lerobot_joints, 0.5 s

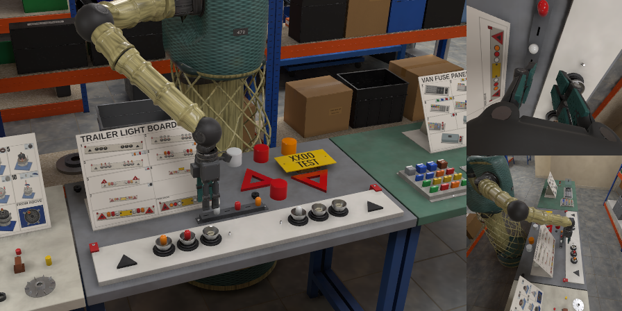R joints 100 46 51 91 -84 -58 -48, 787 -340 100, 1 -1 -100, 100 -1 1, 40. Torso joints 812. Base. Camera 2149 -792 1058, -81 32 -49, 36 93 1
{"j1.pos": 99.9, "j2.pos": 46.1, "j3.pos": 50.6, "j4.pos": 91.1, "j5.pos": -83.7, "j6.pos": -57.5, "j7.pos": -48.1, "grip.pos": 36, "t1.pos": 812.4, "forward.pos": 0.0, "left.pos": 0.0, "turn_left.pos": 0.0}

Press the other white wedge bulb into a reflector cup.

{"j1.pos": 99.3, "j2.pos": 45.0, "j3.pos": 49.3, "j4.pos": 96.3, "j5.pos": -86.6, "j6.pos": -55.2, "j7.pos": -41.2, "grip.pos": 36, "t1.pos": 811.8, "forward.pos": 0.0, "left.pos": 0.0, "turn_left.pos": 0.0}
